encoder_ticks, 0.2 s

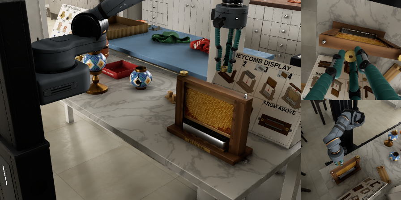R joints -5 59 47 47 -33 105 -141, 490 -365 1056, -1 1 -100, -81 59 1, 28. Torso joints 787. Base. Camera -420 -992 1424, 61 67 -42, 74 -67 1
1994,2714,2586,2582,1669,3237,449,28,787,0,0,2048

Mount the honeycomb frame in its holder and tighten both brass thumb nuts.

2162,2548,2643,2494,1652,3273,396,17,787,0,0,2048
